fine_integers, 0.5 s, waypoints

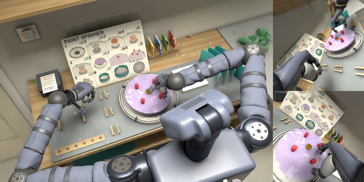R 485 -62 128, -1 0 -100, 100 3 -1, 56, tips 15 12 124, 24 83 125, 7 83 125, -10 40 65, -21 39 59. L 515 268 179, 16 -17 -97, -61 75 -24, 0, tips 14 -40 122, 17 -50 124, 6 -44 66, -10 -41 59, -21 -40 54. Base. Camera -208 246 1199, 56 -15 -82, -30 -95 -3
48499,-6176,12827,-21785,-22523,99,5586,1476,1174,12410,2415,8266,12543,651,8254,12525,-971,4026,6486,-2119,3858,5905,51510,26780,17854,-10157,28513,-3337,0,1419,-4018,12221,1722,-5014,12409,610,-4411,6648,-953,-4111,5922,-2136,-4040,5373,0,0,0

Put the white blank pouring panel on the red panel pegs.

53455,-12738,14593,-21333,-22040,1135,6126,1460,847,12395,2411,8529,12528,646,8496,12513,-973,3997,6568,-2144,3883,5853,50382,15347,17543,-7899,28626,-2223,43,1506,-3948,12392,1722,-5314,12609,611,-4311,7448,-953,-4011,6622,-2136,-3940,5973,9,1,9
